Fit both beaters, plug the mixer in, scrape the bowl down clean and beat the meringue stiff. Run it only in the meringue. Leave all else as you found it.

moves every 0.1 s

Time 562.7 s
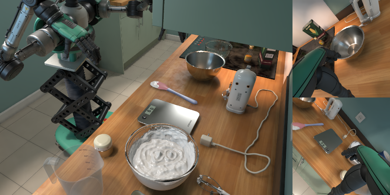C537 R446587420501600500598499480096t515488623i521606624m504606625r487607622l472604602e368602432 L532612515500600500402500520096t515512623i521394624m504394625r487393622l472396602e485598596

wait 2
Ri501500500r500489501l500498501
Ri502500500m501500500r500458494l502476507
Rm502500500r502436467l506446496
Rm502500500r503448447l507438468
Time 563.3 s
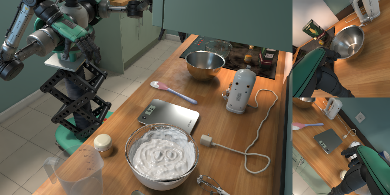C537 R446587420501600500598499480096t515488623i523605624m505606625r488565615l474579609e368602432 L532612515500600500402500520096t515512623i521394624m504394625r487393622l472396602e485598596

Ri501500500r502476454l504461454
Rr501496475l502487462
Rr500500493l500501484
Ri500498501r500500496l501500495 Lm500501500r500501500
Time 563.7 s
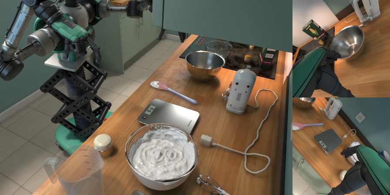C537 R446587420501600500598499480096t515488623i524605624m506606625r490540568l478539562e368602432 L532612515500600500402500520096t515512623i521394624m504394625r487393622l472396602e485598596

R507504503503501503500t500506501i500491501m500494500l501500497 L505495499497498498500t500496501i500505501m500505500r500505500l500503502
R518512506508502507500t500511501i500486501m500488500r500500499 L514489497492494496500
R530521510512505512500t500512501i500488500m500488500l500500499 L524482495486490493500m500504500r500504500l500503502
R537528514515508516500t500513500i500490499m500488500 L531478493482488491500t500495501i500502500m500501500l500502501
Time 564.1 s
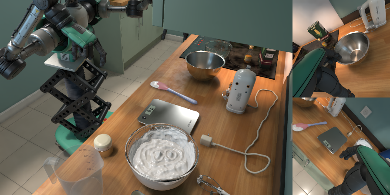C537 R453592423491599511597511477081t515498624i524592626m506596625r490540566l479539560e373599431 L538607513506599489401507512094t515508624i521399625m504398625r488398622l472399604e485597596

R537532515515510519500t500513500i500489500m500488500 L534475492480486490500t500499500i500501500m500501500
R531534513512513520500t500512500i500495500m500488500 L535474492479486489500
R522534508508515521500t500506500i500494500m500495500 L530476492481487490500i500499500
R514533504505517521500t500504500m500495500e523488500 L524481493484489492500e498500496
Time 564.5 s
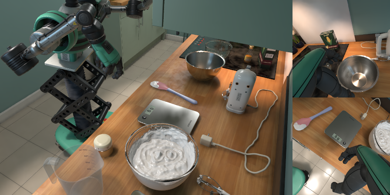C537 R465607429467588534583545465057t515511624i523583625m506583625r490540566l479539560e387594428 L553596509524590464403521487092t515507624i521400625m504399625r488399622l472400605e485597593

R508531499501518520500t501512499i500493500m500495499r500500499l500500499e518487501 L515488496490493494500e499497497
R502530494498521520500t500501500i500499500m500497500r500501500l501500500e516488502 L506495499
R496528489496521519500t500511499i500494500m500494499r500500499l501500499
R490524484494520517500t499495500i500502500m500501500r500500501l501500500
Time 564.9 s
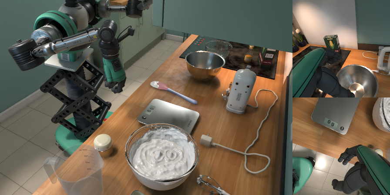C537 R466619427454576545553565445047t515517624i523579625m506579625r490540566l479539559e394590429 L557593507531585458405524480093t515507624i521399625m504399625r488399622l472400605e484596592

R486521480493521516500
R482518476491521515500
R479514474490520513500e497494501 Le500500500
R477510474490519512500e495488502
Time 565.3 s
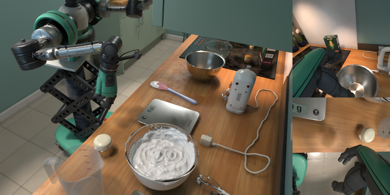C537 R459627417452571551517565426052t515513624i523580625m506580625r490540566l479539559e395589429 L557593507531585458405524480093t515507624i521399625m504399625r488399622l472400605e484596593

R475505473489520511500e492485503
R470504470488521511500e491485503
R466502467487521510500e489485503
R463499466486521510500e488484504
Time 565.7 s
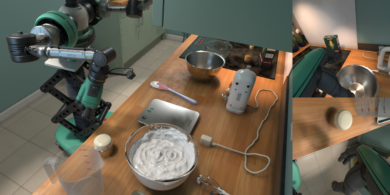C537 R446629404458573553482551416052t515513624i523580625m506580625r490540566l479539559e391583430 L557593507531585458405524480093t515507624i521399625m504399625r488399622l472400605e485596593

R460495467485521509500e488484504
R458493468485521509500e488483506
R456490469485521508500e490476508
R454487471485521508500e492469512
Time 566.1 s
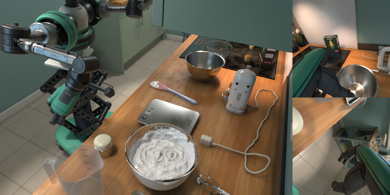C537 R429626390466580549450529419052t515513624i523580625m506580625r490540566l479539559e386575433 L557593507531585458405524480093t515507624i521399625m504399625r488399622l472400605e485596593

R452485474485521507500e495466515
R451484477485520507500e499467517
R451482479486519506500e502468517
R451481481486519506500e502474516
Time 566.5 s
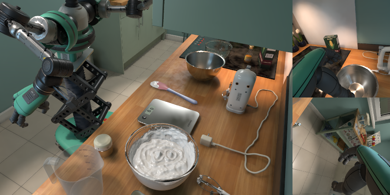C537 R408620379472587541425507435052t515513624i523580625m506580625r490540566l479539559e385561439 L557593507531585458405524480093t515507624i521399625m504399625r488399622l472400605e485596592

R450480484486518506500e497483512
R450481488486518506500e491490509
R450481491486518505500e488491508
R449480493487518505500
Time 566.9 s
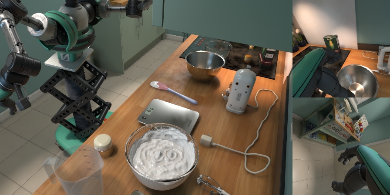C537 R386612373476592529409489459052t515513624i523580625m506580625r490540566l479539559e381555444 L557593507531585458405524480093t515507624i521399625m504399625r488399622l472400605e485596592

R451481495488516505500
R460485497490513504500 L500500500
R472489498493510503500
R487494499
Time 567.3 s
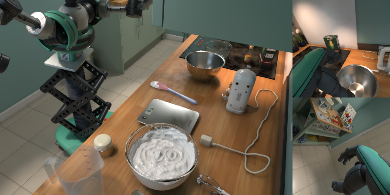C537 R368605371476595520404480481052t515513624i523580625m506580625r490540566l479539559e377553446 L557593507531585458405524480093t515507624i521399625m504399625r488399622l472400605e484596592

hold
hold
hold
hold
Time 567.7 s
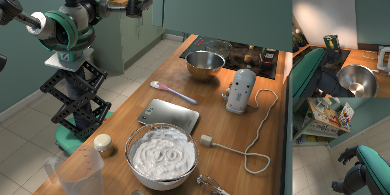C537 R368604370476595520404479482052t515513624i523580625m506580625r490540566l479539559e377553446 L557593507531585458405524480093t515507624i521399625m504399625r488399622l472400605e485596592

B501497505
B503491514
B506483526
R501502497 L501501497500500500500 B510476537
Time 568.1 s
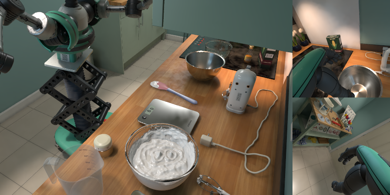C537 R375604367475595519405479478052t515513624i523580625m506580625r490540566l479539559e382553442 L559593511533585459406525476093t515507624i521399625m504399625r488399622l472400605e484596592

B513469548
B515463557
B517459564
B519456570
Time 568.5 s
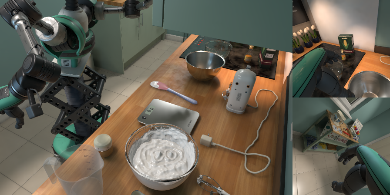C537 R411604350472595515410480462052t515513624i523580625m506580625r490540566l479539559e405553426 L569593523539585465412525460093t515507624i521399625m504399625r488399622l472400605e480596591

B521453575
B521451577
B521451577
B521452576
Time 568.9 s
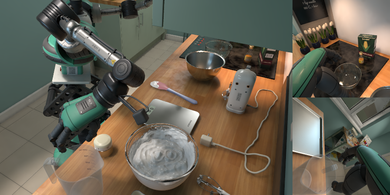C537 R465605338469595508421479442052t515513624i523580625m506580625r490540566l479539559e441553411 L578593542546585475423525441093t515507624i521399625m504399625r488399622l472400605e476596589

B520454573
B519458568
B517462561
B514467552
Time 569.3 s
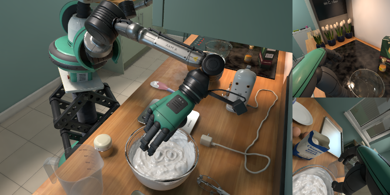C537 R514605339468595502434479427052t515513624i523580625m506580625r490540566l479539559e475554405 L583593562550585485437525427093t515507624i521399625m504399625r488399622l472400605e473596587

B510473543
B507479532
B505486521
hold
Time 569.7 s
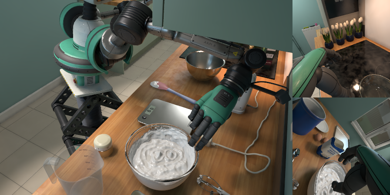C537 R538605342468595498442479421052t515513624i523580625m506580625r490540566l479539559e493553404 L584593571552585490445525420093t515507624i521399625m504399625r488399622l472400605e472596585

hold
hold
hold
hold
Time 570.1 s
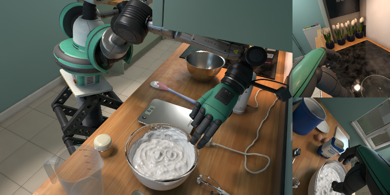C537 R537604343469595498442479421052t515513624i523580625m506580625r490540566l479539559e493553404 L583593572552585490445525420093t515507624i521399625m504399625r488399622l472400605e472596585

hold
hold
hold
hold
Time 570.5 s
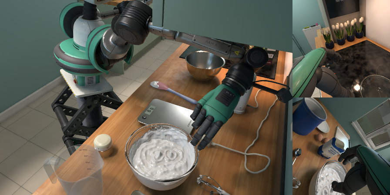C537 R538604343468595498442479421052t515513624i523580625m506580625r490540566l479539559e493553404 L583593572552585490445525420093t515507624i521399625m504399625r488399622l472400605e472596585

R506507498502498499500
R514515495504496498500
R520522492505495498500
R524527491506494497500
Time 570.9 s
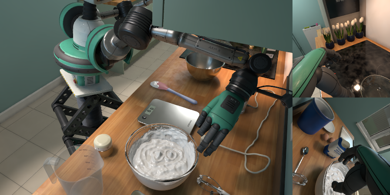C537 R543610341470596502446485417052t515513624i523580625m506580625r490540566l479539559e496558402 L583593572552585490445525420093t515507624i521399625m504399625r488399622l472400605e472596585

R523530492506494497500
R518531494504494497500
R511530496503496498500
R506529498
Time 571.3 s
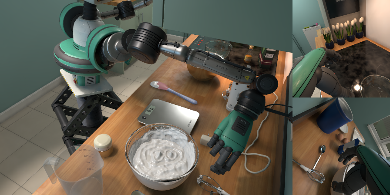C537 R551624338473596506452493413052t515513624i523580625m506580625r490540566l479539559e502568399 L583593572552585490445525420093t515507624i521399625m504399625r488399622l472400605e472596585

R502529500500499499500
R501528500
R500524500
R499519500
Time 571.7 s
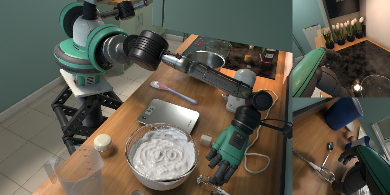C537 R552636338474596506453493412052t515513624i523580625m506580625r490540566l479539559e503572397 L583593572552585490445525420093t515507624i521399625m504399625r488399622l472400605e472596585

R499510500
hold
R500499501
Re502498502
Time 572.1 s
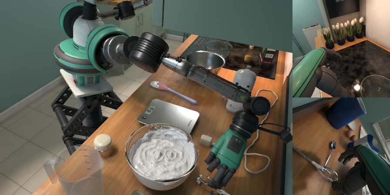C537 R552638338474596506453493412052t515513624i523580625m506580625r490540566l479539559e503573397 L583593572552585490445525420093t515507624i521399625m504399625r488399622l472400605e472596585

hold
hold
hold
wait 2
R499499500
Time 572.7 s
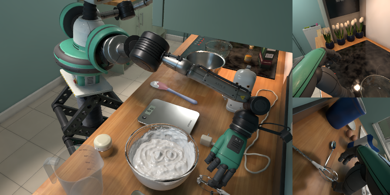C537 R552638338474596506453493412052t515513624i523580625m506580625r490540566l479539559e503573398 L583593572552585490445525420093t515507624i521399625m504399625r488399622l472400605e472596585

hold
R500499500
hold
hold
R499504500t500501500i500499500m500499500
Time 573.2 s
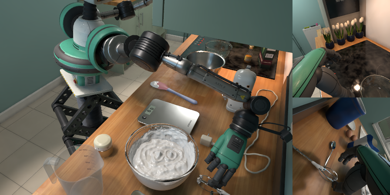C537 R552638338474596506453493412052t515513624i523580625m506580625r490540566l479539559e503573398 L583593572552585490445525420093t515507624i521399625m504399625r488399622l472400605e472596585

R499509500
R500514500
R500517500
R499518500
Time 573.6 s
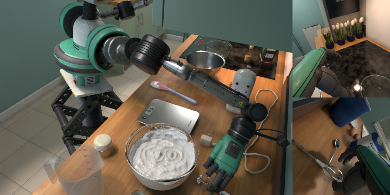C537 R552645338474596506453493412050t515514624i523579625m506579625r490540566l479539559e504575397 L583593572552585490445525420093t515507624i521399625m504399625r488399622l472400605e472596585

R499517499
R499514500
R499511500
hold
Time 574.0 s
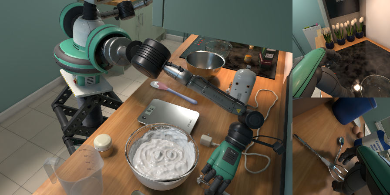C537 R551650338474596506453493412050t515514624i523579625m506579625r490540566l479539559e504578396 L583593572552585490445525420093t515507624i521399625m504399625r488399622l472400605e472596585

R500501500
Rt500503500i500497500m500498500
Rt500505500i500495500m500496500
hold
Rt500504500i500495500m500496500
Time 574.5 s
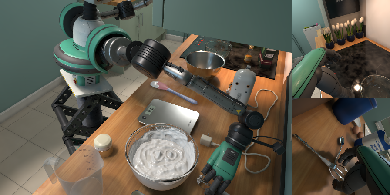C537 R551650338474596506453493412043t515518624i523575625m506576625r490540566l479539559e504578396 L583593572552585490445525420093t515507624i521399625m504399625r488399622l472400605e472596585

Rt500503500i500495500m500496500
Rt500503500i500495500m500496500
Rt500503500i500495500m500496500
Rt500503500i500495500m500496500
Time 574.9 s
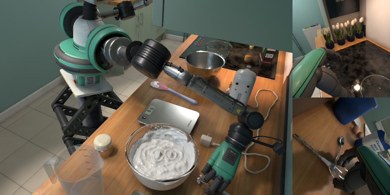C537 R551650338474596506453493412034t515521624i523570625m506571625r490540566l479539559e504578396 L583593572552585490445525420093t515507624i521399625m504399625r488399622l472400605e472596585

Rt500503500i500495500m500496500
Rt500503500i500495500m500496500
Rt500504500i500495500m500496500
Ri500495500m500496500
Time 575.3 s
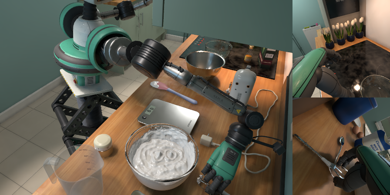C537 R551650338474596506453493412026t515525624i523563625m506567625r490540566l479539559e504578396 L583593572552585490445525420093t515507624i521399625m504399625r488399622l472400605e472596585

Rt500504500i500495500m500496500
Rt500504500i500495500m500496500
Rt500499500i500500499m500496500
Rt500501500i500498499m501500500
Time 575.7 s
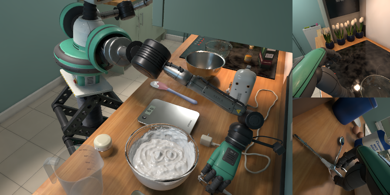C537 R551650338474596506453493412018t515527624i524559626m506562625r490540566l479539559e504578396 L583593572552585490445525420093t515507624i521399625m504399625r488399622l472400605e472596585

Rt502519495i498490497m500492497r500500498l500500499
Rt504537485i497481493m499485492r500500497l500500498
Rt506546474i495475488m499478488l500500497
Rt505532480i496480490m499484491r500500497
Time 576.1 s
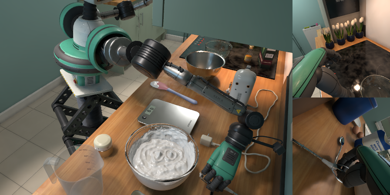C537 R551650338474596506453493412000t516546619i523552623m505551620r490540564l479539558e504578396 L583593572552585490445525420093t515507624i521399625m504399625r488399622l472400605e472596585

Rt505528483i495478489m500488494r500500497l501501497
Rt504522488i495480491m501492497r500500497
Rt503516492i496483492m500495498r500500497l501501498
R500499500r500500497l500500498
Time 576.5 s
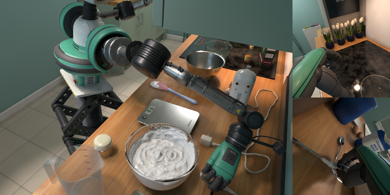C537 R551650338474596506453493412000t517546619i523552624m507549620r490540561l479540555e504578396 L583593572552585490445525420093t515507624i521399625m504399625r488399622l472400605e472596585

R500493500l500500498
R500485500r500501497l500500498
R500475499
R501467499
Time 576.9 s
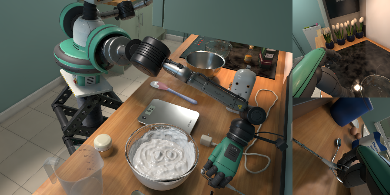C537 R552645338474596506453493412000t516545619i523552624m506549620r490540557l479540552e504576397 L583593572552585490445525420093t515507624i521399625m504399625r488399622l472400605e472596585

R500461500m499494497r499501499l500501499
R500458500
R500456500e499484507
R499457501500499500500t503516493r500502499l500501499e498483508
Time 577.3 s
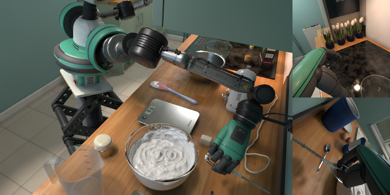C537 R552627338474596506453493412000t516545619i523552624m504549620r490541557l478541551e502569399 L583593572552585490445525420093t515507624i521399625m504399625r488399622l472400605e472596585

R499460508499494499500t504518491i496482491m501493496e487475507
R499466517498488497500t505522488i495480489m501491494e474467506
R497477523498483495500t504516492i496483491m500494496e465465506
R496488527498480495500t503516493e460471505
